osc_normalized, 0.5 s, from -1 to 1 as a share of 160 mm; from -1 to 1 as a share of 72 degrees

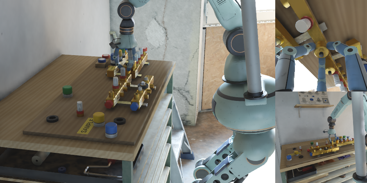R 435 71 100, 1 0 -100, 54 -84 0, 32, tips 0 -24 146, 22 11 147, -20 14 146. Base. Camera 3 1830 700, 20 -91 -37, -98 -21 0

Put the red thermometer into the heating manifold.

[0.119, -0.189, 0.393, 0.000, -0.001, 0.008, 0.31, 0.000, -0.049, 0.005, 0.044, 0.029, 0.003, -0.048, 0.014, 0.001, 0.000, 0.000, 0.000]
